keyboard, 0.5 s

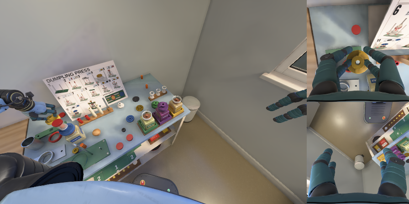R 389 223 137, 0 100 0, -98 0 21, 112, tips 19 -66 131, 19 66 131, -19 66 131, -19 -66 131. L -610 505 330, -16 95 27, 87 1 50, 23, tips 19 20 131, 19 -20 131, -19 -22 132, -19 22 131. Base. Head 12 50. Camera 636, 0 77 64, 100 0 0

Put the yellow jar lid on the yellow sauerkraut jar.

L> d100 r43 w26 k9 e2 l5 middle 0 2 0 ring 0 -3 -1
